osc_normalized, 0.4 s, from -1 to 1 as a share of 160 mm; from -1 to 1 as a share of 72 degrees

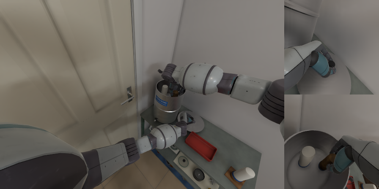R 775 52 318, 1 -1 -100, 80 -60 1, 41, tips 21 27 153, 30 89 155, 5 89 154. L 809 -150 42, 52 -67 -54, -79 -61 0, 11, tips 21 -36 153, 23 -80 154, 9 -56 78. Base. Camera 102 35 856, 68 30 -67, 41 -91 0

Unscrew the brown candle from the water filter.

[-0.018, -0.002, -0.006, -0.003, 0.005, 0.607, 0.56, 0.000, 0.000, 0.000, 0.001, -0.010, -0.007, 0.004, -0.006, -0.005, 0.000, 0.000, 0.000, 0.000, 0.000, 0.000, 1.00, 0.000, 0.000, 0.000, 0.000, 0.000, 0.000, 0.000, 0.000, 0.000, 0.000, 0.000, 0.000]
